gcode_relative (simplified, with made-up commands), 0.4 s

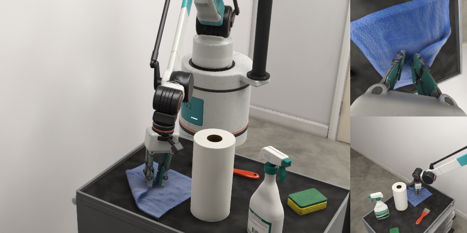R 670 399 990, 13 -5 -99, 91 -39 14, 24. Camera 1628 1509 1927, -61 -66 -45, -74 67 2

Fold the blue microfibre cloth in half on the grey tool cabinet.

G91 G1 X0.3 Y0.2 Z-4.0 A0.0 B0.0 C0.0 S18.4
